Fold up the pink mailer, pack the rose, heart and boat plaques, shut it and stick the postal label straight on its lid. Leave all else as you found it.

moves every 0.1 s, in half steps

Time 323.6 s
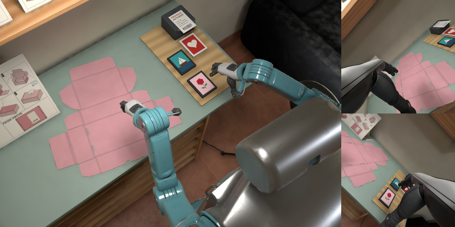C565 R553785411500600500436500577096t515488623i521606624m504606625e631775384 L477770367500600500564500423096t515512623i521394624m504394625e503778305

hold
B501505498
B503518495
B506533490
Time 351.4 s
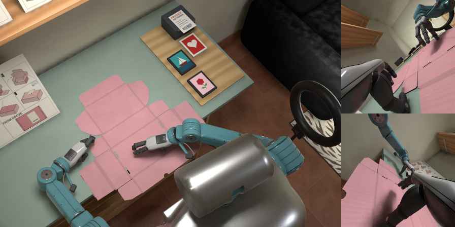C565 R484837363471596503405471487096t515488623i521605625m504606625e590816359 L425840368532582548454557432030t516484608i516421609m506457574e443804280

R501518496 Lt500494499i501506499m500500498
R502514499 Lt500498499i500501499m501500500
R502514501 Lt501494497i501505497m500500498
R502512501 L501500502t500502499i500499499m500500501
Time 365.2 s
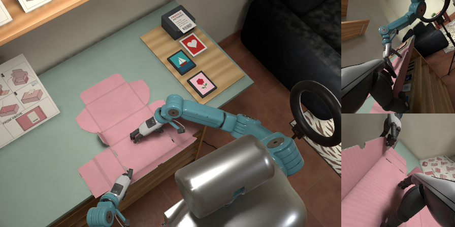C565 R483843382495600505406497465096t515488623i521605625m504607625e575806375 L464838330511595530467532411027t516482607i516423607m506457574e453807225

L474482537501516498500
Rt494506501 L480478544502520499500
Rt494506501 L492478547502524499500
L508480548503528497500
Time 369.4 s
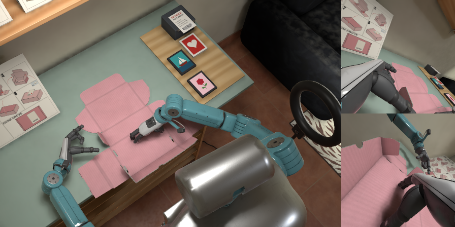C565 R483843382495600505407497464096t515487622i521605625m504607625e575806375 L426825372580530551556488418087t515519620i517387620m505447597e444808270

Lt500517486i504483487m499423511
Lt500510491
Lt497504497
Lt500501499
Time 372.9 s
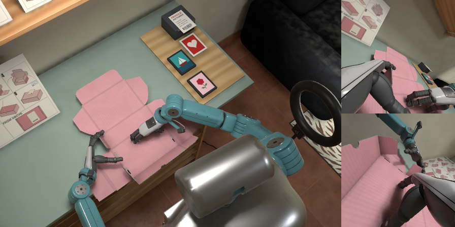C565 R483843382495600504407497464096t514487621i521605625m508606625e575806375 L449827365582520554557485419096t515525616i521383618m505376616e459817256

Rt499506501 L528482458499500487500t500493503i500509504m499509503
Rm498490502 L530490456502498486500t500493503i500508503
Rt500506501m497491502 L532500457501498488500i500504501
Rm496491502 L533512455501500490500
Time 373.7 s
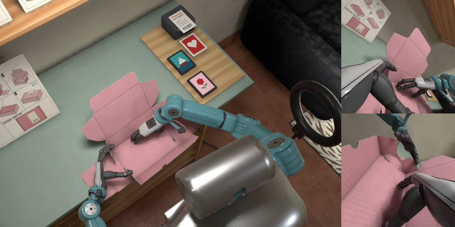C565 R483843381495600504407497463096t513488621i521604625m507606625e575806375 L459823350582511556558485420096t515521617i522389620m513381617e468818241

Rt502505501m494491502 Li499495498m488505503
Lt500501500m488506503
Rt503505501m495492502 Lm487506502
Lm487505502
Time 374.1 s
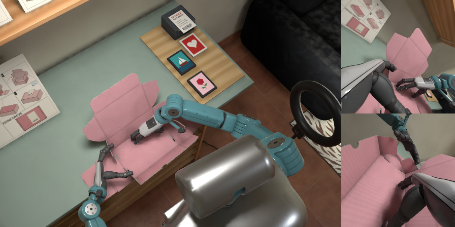C565 R483843381495600504407497462096t513488621i521604625m504605625e575806375 L459822350582511556558485420096t515523617i522385618m511383619e468818241

Rt503505501m496493502 Lm486504501
Rt503505501 Lm486503501
Rt504505501m497494502 L499520502m486502500
Lm485501500
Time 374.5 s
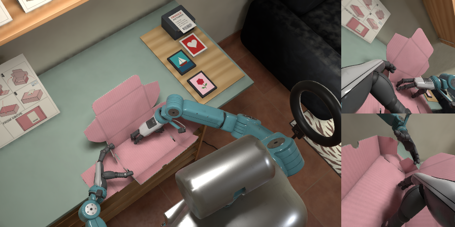C565 R483843381495600505407497462096t513488622i521604625m503605626e575806375 L459822350582511557558486420096t515523617i522384618m508386620e468818241

Lm486500499
Rm498495501 Lm486499499
Rt504505501 Lm485498499
Rt505504501m498496501 Lm485498498
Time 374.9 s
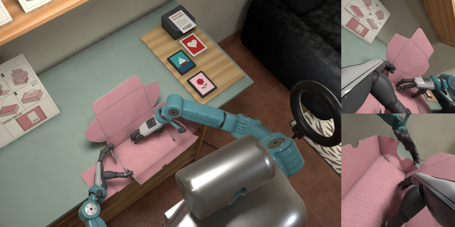C565 R483843382495600505407497462096t514488622i521604625m503605626e575805375 L459822350582511557558486420096t515523617i521384618m507386620e468818241

Lm484497498
Rm499496501 Lm483497498
Rm499497501 Lm483498498
Rt505504501 Lm482499498
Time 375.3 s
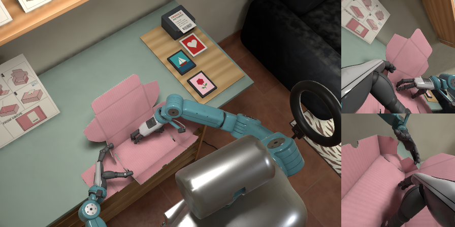C565 R483843382495600505407497462096t514488622i521604625m503605625e575805376 L459822350582511557558487420096t515523617i521384618m506383619e468818241

hold
Rt505504501m499497502 Lm482499499
Rm499498502 Lm482500499
Rt506504501
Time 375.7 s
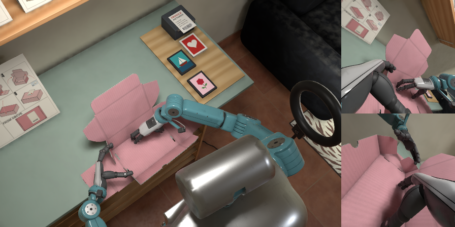C565 R483843382495600505407497463096t515488622i521604625m504605625e575805376 L459822350581511557558487420096t515523617i521384618m505382619e468818241

Rm499498501 Lm482501499
hold
Rm499499501
Rm499499501 L504528499492502492500m482501499
L516534494501496498500
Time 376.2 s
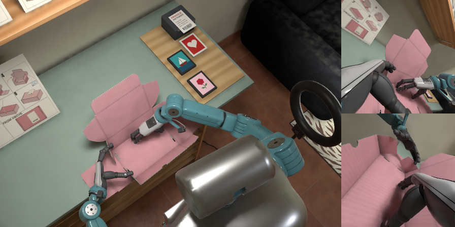C565 R483843382495600505407497463096t515488622i521604625m504605626e575805376 L459822350581511558559490420096t515523617i521384618m504382619e469819241

L523538492506492502500t500498501i500502501m493503501
L520536493505492503500t500497502m498502501
L511532499502496501500t500493503i500504502m499503501
Rm498500501 L501524502499498498500t500491503i500505502m498504501
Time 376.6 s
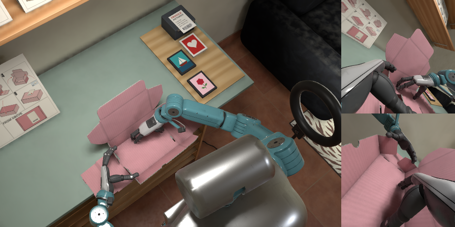C565 R483843382495600505407497463096t515489622i521604625m505605626e575805376 L463825349577511563563501423096t518519619i521387619m509384619e478820239

Rm498500500 L497518503
L495516505t496495502
L494516507t496497501
L496516507494502498500i499501501
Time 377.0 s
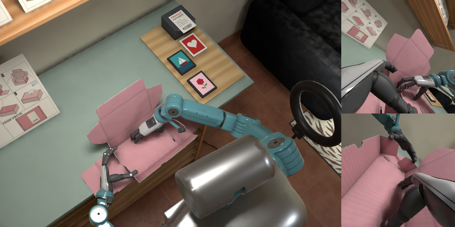C565 R483843382495600505407498463096t515489622i521604625m504606625e574805376 L462826350577511563564501423096t519513621i522390620m510386620e478820240

Rm498500501 L497516510t496497500i499502501m494503501
Rm498501501 L497516510t496497501m494503502
L497518510494500498500i499502501m494503502
L499518510t497498501i499502501m494503502
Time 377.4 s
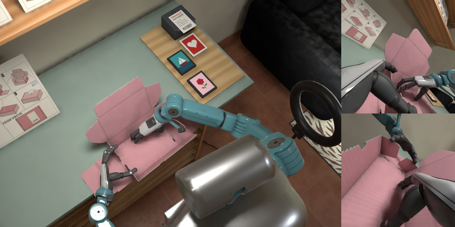C565 R483843382495600505407498463096t515489622i521604625m504606625e574805376 L462826351577513563563502423096t519510622i522392622m511388621e477820241

L499520512496500499500t497497501
L500520515496500499500i499502501m494504502
L502522515496500501500t496497501i499502501
Rm497501501 L504524516497500503500
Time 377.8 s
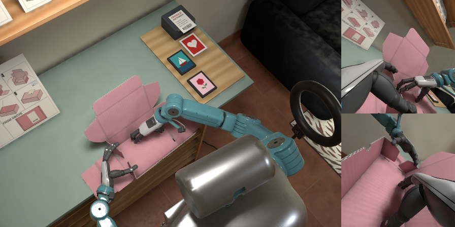C565 R483843382495600505407498463096t515489622i521604625m504606625e574805376 L463826354576514563564504423096t519508623i522395623m511389622e477821243

L504524518497500503500t496498501i499502501m493504502
Rm497502501 L506526516497500503500t496498500e496502509
L505526514497500503500t496495502i499505503m493508503e493500504
Lt495490502i500510503m493514502
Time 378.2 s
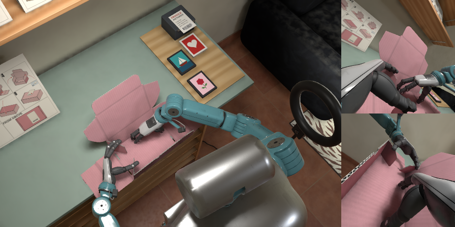C565 R483843382495600505407497462096t515489622i521604625m504606626e575805376 L464827357575517564563510423094t520503625i521398625m511390623e477821245

Rm498502500
Lt496493501m494512502
hold
Li500497499
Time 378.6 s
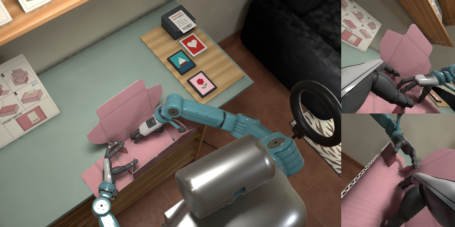C565 R483843382495600505407498463096t515489622i521604625m504606625e575805376 L464828357575517564563510423076t518496627i521411628m510399625e476821245

hold
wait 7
Rm499502500
hold
hold
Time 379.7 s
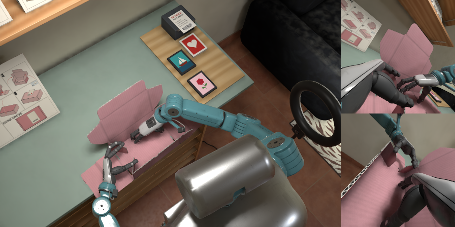C565 R483843382495600505407498463096t516489622i521604625m504607625e574805376 L464828357575517564563510423075t518496627i521411628m510400625e477821245

Rm499501501
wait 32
Rt504504501
hold
hold
hold
hold
R505512497499500498500
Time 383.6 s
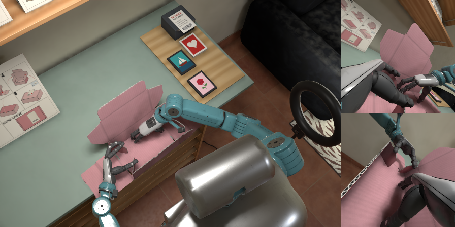C565 R483843382495600505407498463096t515489622i521604625m504606625e575805376 L464828357575517564563510423075t518495627i521411628m510400625e477821245

R509494496499496498500t504506502i500499500m498498501
R518460496498494499500m500496501
R525428500t499504502i500498500m501496500
R534416505498500499500t497501501i500499499m501496499
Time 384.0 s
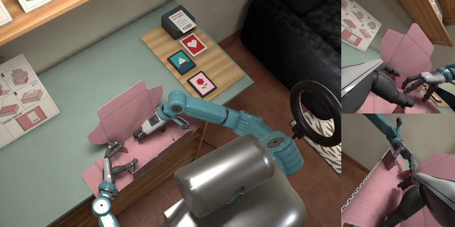C565 R487834382496600505408498460092t519495624i521599626m503604626e577804378 L464828357575517564563510423075t519495627i521411628m511400625e476821245

R543418511492504498500t496503500i500500499m501495499
R557440527480516497500t498504500i500502499
R567464544468528496500t499504500i500500498m501493500
R578484558456538493500t500505500i500497498
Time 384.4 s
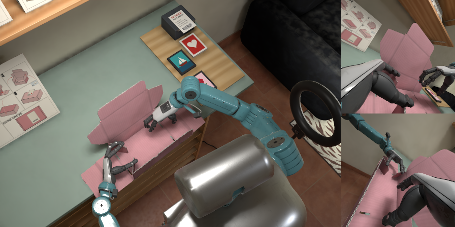C565 R499821386497600492404495471083t516499625i521596627m504598625e586800383 L464828357575517564563510423075t519495627i521411628m511400625e477821245

R584496565450544493500i500506498m500493500
R583502569448546493500t500504500i500510499m500495500
R577506570448546495500t499504500m500493500
R557514567446548500500t499504500
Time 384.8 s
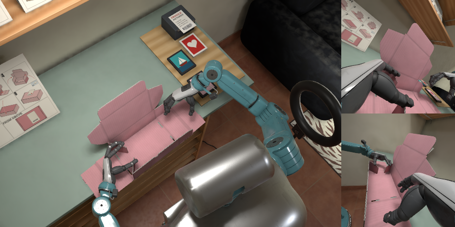C565 R514819398494592461400494502079t516503625i521603625m504591625e600798382 L464828357575517564563510423075t519495627i521411628m511400625e477821245

R535526563446552509500t500504500m500495500
R507540560446556515500t500504500m500495500
R485550558447558521500t500504500m500495500
R469552548450558524500m500495500
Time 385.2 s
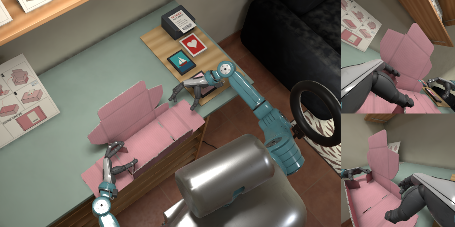C565 R518826412461563433412496548070t515508625i521604625m504583625e601803377 L464828357575517564563510423075t519495627i521410628m511400625e477821245

R459550531457556524500t500503500
R448540495470546519500t500503500
R444530461484534512500t500503500
R469514444494520507500i500495502m500498500
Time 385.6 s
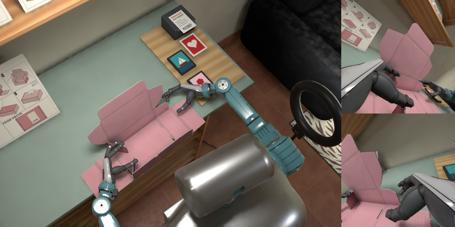C565 R507833412431539439434500575065t515512625i521604625m504580625e597812364 L464828357575517564563510423075t519495627i521410628m511400625e477821245

R501502440t501512499i500488503m500495499
R516496440505502495500t500501500i500494500m499500500
R512496437511502488500i500495499m500501500
R497498433523500483500i500497498e535504460
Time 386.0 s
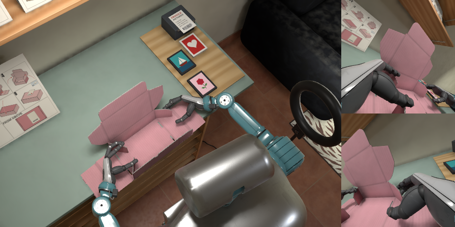C565 R509833401429542443437499578055t516517624i521594627m504580625e606815354 L464828357575517564563510423074t519495627i521410628m511401625e477821245

R482498435536500481500i500493499
R466500439547504479500t500501500i500501500 L500518500
R452502446553506481500t500508499i500498500m500497499
R442502462554508483500t500509499i500497501m500497500
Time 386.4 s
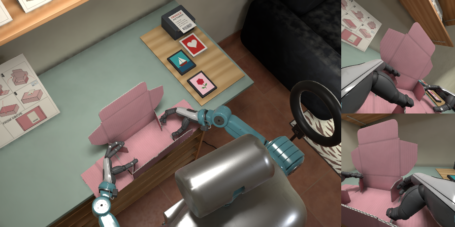C565 R503834386436569465439483577055t515516624i520592626m504580625e607818344 L464828357575517564563510423074t519495627i521410628m510401625e476821245

R438502477552510485500t500508499i500495500m500497500
R447504490540508490500t500505499i500495500
R461506500528506495500t500492501i501491499m500503500
R478506505515504498500t500490501i501492499e482504491
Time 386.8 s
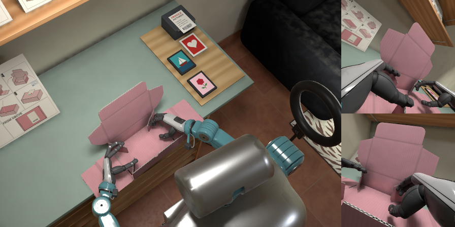C565 R493834384440580490441465573043t515523623i520585626m504577625e595822335 L464828357575517564563510423074t519495627i521410628m511401625e476821245

R491504502i501494499
Ri500498500
Ri500501500
Ri500502501 Li500497499
Ri500502500m500502501
R499502504
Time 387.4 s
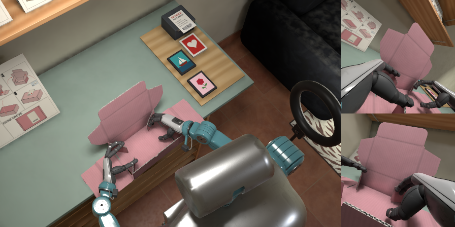C565 R491835384441580494442463572052t515513624i521580625m504580625e595822335 L464828357575517564563510423074t519495627i521411628m511401625e477821245

hold
hold
hold
R512484501494498500500m499501500 L503520495489500493500
R528464503484496500500 L506520491488500491500
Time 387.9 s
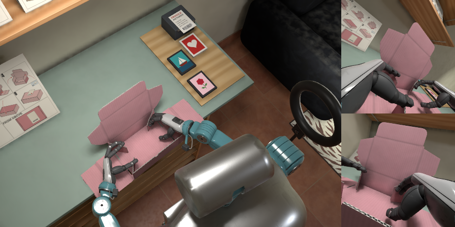C565 R492834385440580492442464573052t515513624i521580625m504581626e596822336 L464828357575517564564509423074t519495627i521411628m511401625e476821245

R547452504473492501500 L506520493490502491500
R563450504462492504500m500499500 L503520497
R580466509452492508500
R590488511447492513500 L501520498493500496500
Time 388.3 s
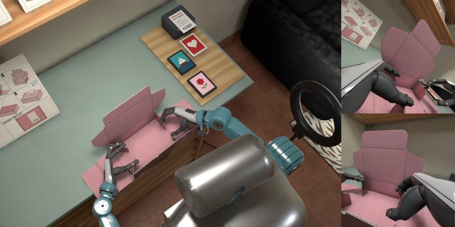C565 R503824385439575472439479576052t515513624i521580625m503581626e608817345 L465828356576517563563506423072t519494627i521412628m511402625e476821244

R587510515448494517500e577466508
R575526513454494519500e554476489
R551548511463496523500e522494479
R527560515473498524500e489510479
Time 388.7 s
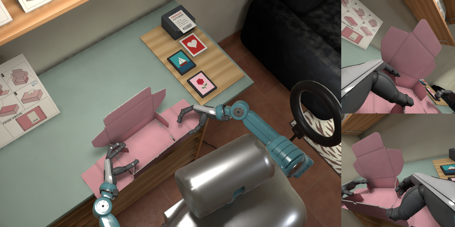C565 R521828386432549445436499577052t515513624i521580625m504580626e620812344 L465828356576517563563506423072t519494627i521412628m511402625e476821243

R493544525480500520500e465518499
R466518536488500513500
R450504534500500500500
R442498524510500486500
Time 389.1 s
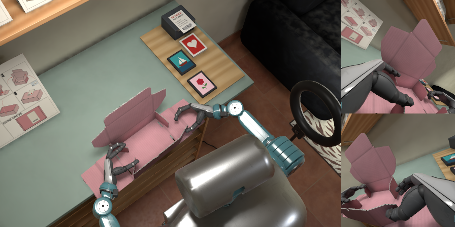C565 R516833392429537441436500577053t515512624i521580625m504580626e611815347 L465828356575517563563506423072t519494627i521412628m511402625e476821243

R438494508519500476500
R435492495525502469500t499502500
R440490478530502464500
R445490465532500463500t500503500
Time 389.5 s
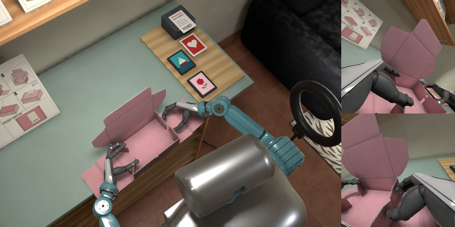C565 R505833392437557447436500577053t514512624i521580625m504580626e606815355 L465828356575517563563506423072t519494627i521412629m511402625e476821243

R454492453530500464500
R464494447527502468500
R479496453521502475500t502501500i500501501
R490496466513500483500t502500500
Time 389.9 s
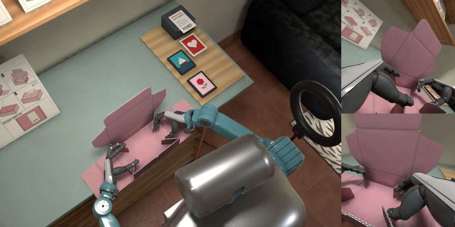C565 R497832382456582464437500577050t514515624i521580625m504580626e598817354 L465828356576517563563506423072t519494627i521412628m511402625e476821243

R498488491t502499500
R505476514500500500500
R518460534494500509500t501498500
R536450545487496519500t500496500i500502500m501502500e531486516
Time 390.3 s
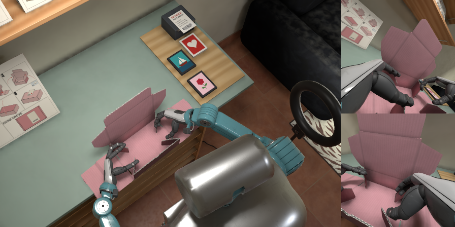C565 R499826383456583464437500577051t516515624i521581626m504580626e598816357 L465828356576517563563506423072t520494627i521412629m511402625e476821243

R563464550481482532500t500494500i500503500m501504500e546494489
R587484554480468544500t499497500i500501499m500502499e538504466
R603502558484460554500t499494500i500506499m500506499e522504471
R608514553491458558500t499498500i500502500m500502500e509498496
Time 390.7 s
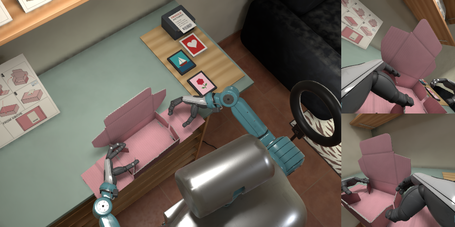C565 R516821393444561444423488563059t515510624i521584625m504584625e605816353 L465828356576517563563506423072t519494627i521412629m511402625e476821243

R603526531512468551500t500493500i500507500m500506500
R592538503535480540500t500498500i500502500m500501500
R582554470558496523500t500494500i500506500m500506500
R576566448575510513500t500498500i500502500m500502500
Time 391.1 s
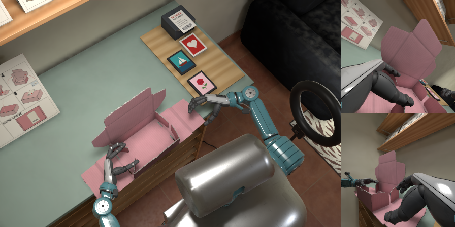C565 R536828395436556448424452543069t515505624i521589625m504589625e610816346 L465828356576517563563506423072t519494627i521412629m511402625e476821243

R568578439584520510500t500493500i500507500m500507500
R558586443582524511500t500498500i500502500m500502500e511498362
R540584457568524510500t500493500i500506500m500507500e510490399
R523574475549520509500t500490499i500510499m500511500e504490439
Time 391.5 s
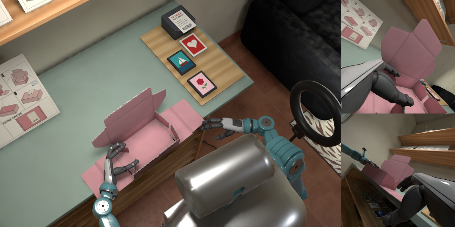C565 R548843386426567492433429522079t515500624i521594626m504594625e614816318 L465828356576517563563506423072t520494627i521412629m511402625e476821243

R509546488528512505500t500490499e499496473
R503518497
hold
hold
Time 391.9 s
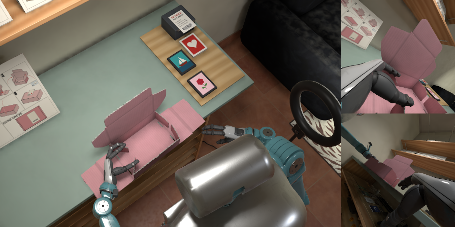C565 R550851384424564510437423514096t515489623i521604625m504604625e613816315 L465828356576517563563506423072t519494627i521412629m511402625e476821243

R498500501500500500500
hold
R498510501501502502500i500501500m500501500
R496530501504506507500e493504504
R491552502507512512500t500499500i500501500m500502500e489506512
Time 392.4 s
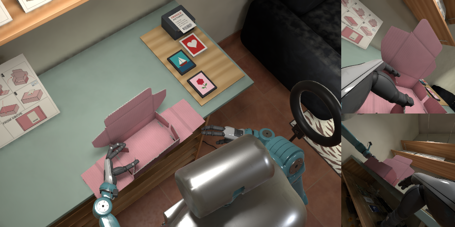C565 R549853384422562512440421514096t515489623i521605624m504605625e612816315 L465828356576517563563506423072t520494627i521412628m511402625e476821243

R488570505510516517500e474514520
R478566513510518517500e456520526
R464538528506514510500
R460506535503510505500
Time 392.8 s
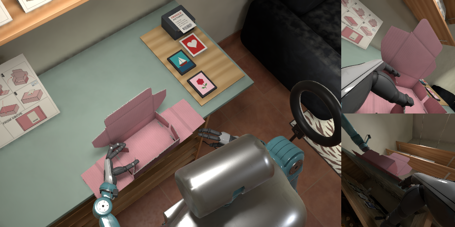C565 R545865388418551525451414515096t515488623i521605624m504606625e604820320 L465828356576517563563506423072t519494627i521412628m511403625e476821243

R468482529501508502500e493502504
R479464515500506500500t500501500m500499500e515494490
R488450505e536486481
R487438503499498498500t500502501i500498501m499502500e547482486
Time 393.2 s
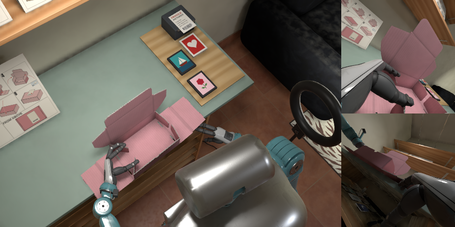C565 R540860391418550529453413517096t515488623i521605624m506600626e607819319 L465828356576517563563506423072t520494627i521411628m511402625e476821243

R485432500497494495500m498505500e553480493
R482432497497490495500t500504501i500496501m499501499e551480503
R481434493498486493500t500505501i500499500e546482512
R475436491498482493500t500512503i500495502m500495500e545482526
